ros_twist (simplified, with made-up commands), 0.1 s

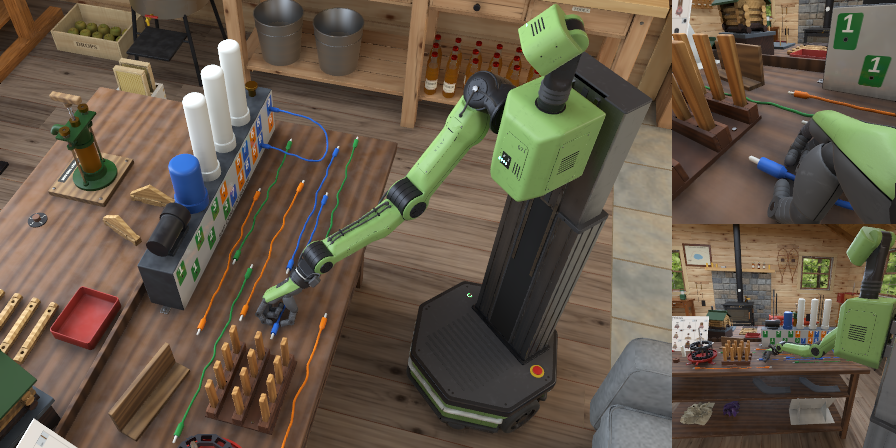R 728 -126 797, 33 45 -83, 81 -58 0, 10, tips 18 30 107, 18 64 107, 7 44 74, -10 40 66. Base. Camera 1094 765 2345, -34 -55 -76, -85 52 0

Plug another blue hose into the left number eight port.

twist: {linear: {x: 0.000, y: 0.000, z: 0.000}, angular: {x: 0.00, y: 0.00, z: 0.00}}
gripper: {position: 0.009}
thumb: {thumb_x: 0.000, thumb_y: 0.021, thumb_z: 0.000}
index: {index_x: 0.001, index_y: -0.019, index_z: 0.005}
middle: {middle_x: 0.000, middle_y: 0.000, middle_z: 0.000}
ring: {ring_x: 0.000, ring_y: 0.000, ring_z: 0.000}
cmd_vel: {linear: {x: 0.000, y: 0.000}, angular: {z: 0.00}}
